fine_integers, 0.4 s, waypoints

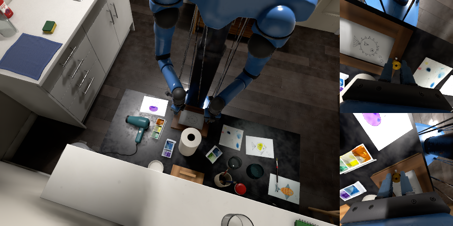R 260 -64 84, 0 0 -100, -99 17 0, 24. L 238 147 84, 0 0 -100, -29 96 0, 23. Base. Camera 772 73 1244, -38 -14 -91, -38 93 2
25985,-6382,8355,20251,-24016,-57,2388,23799,14670,8410,-4527,31078,-43,2341,0,0,0

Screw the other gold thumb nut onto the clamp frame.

26156,-6413,5868,20251,-24017,-53,0,23920,14753,6016,-4517,31074,-50,0,-7,1,-2
